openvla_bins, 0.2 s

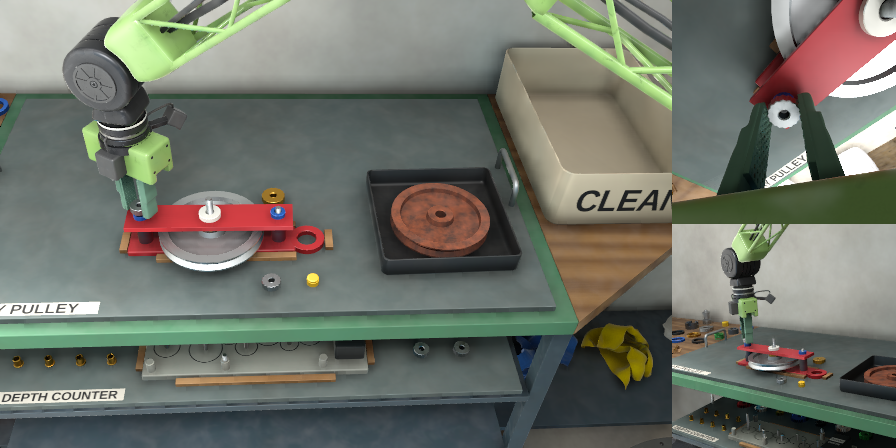R -285 -19 1016, -4 73 69, 88 36 -32, 27. Camera 775, 4 -73 -68

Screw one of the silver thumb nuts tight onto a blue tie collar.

128 128 128 125 175 172 1
